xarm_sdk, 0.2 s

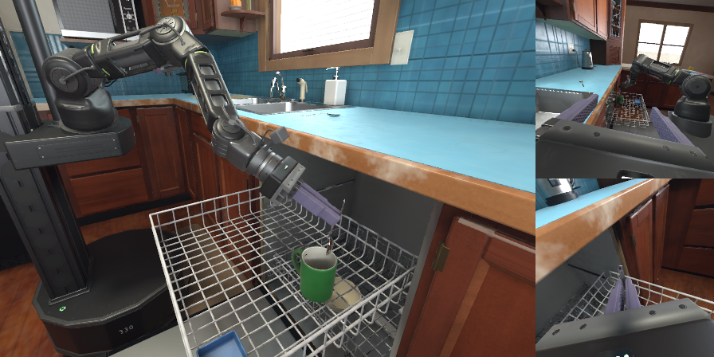R 459 -820 784, 52 -67 -53, -80 -60 -2, 7. L 384 78 1077, 3 -98 -17, -99 -1 -14, 110. Camera 142 -1099 1031, 48 79 -38, 85 -52 -1
right.set_servo_cartesian([459.3, -819.5, 784.2, -177.5, -57.9, -55.5])
right.set_gripper_position(51)
left.set_servo_cartesian([383.9, 78.3, 1077.3, -141.1, -77.2, -127.6])
left.set_gripper_position(850)

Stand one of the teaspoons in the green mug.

right.set_servo_cartesian([464.4, -819.1, 780.4, -179.5, -58.4, -52.9])
right.set_gripper_position(3)
left.set_servo_cartesian([383.7, 78.2, 1077.2, -140.9, -77.3, -127.8])
